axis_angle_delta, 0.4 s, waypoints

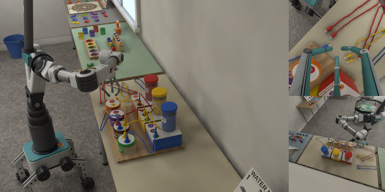R 448 -268 89, 9 10 -99, 99 6 10, 34, tips 0 -23 200, 20 12 199, -20 12 199. Base. Camera -268 -1954 1224, 42 73 -54, 86 -51 -3

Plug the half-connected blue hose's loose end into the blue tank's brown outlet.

position: -1.5 -2.7 -1.5; rotation: -0.60 0.60 0.54 21.6; gripper: 3.4; thumb: 0.0 0.0 0.0; index: 0.0 0.0 0.0; middle: 0.0 0.0 0.0
base: 0.0 0.0 0.0
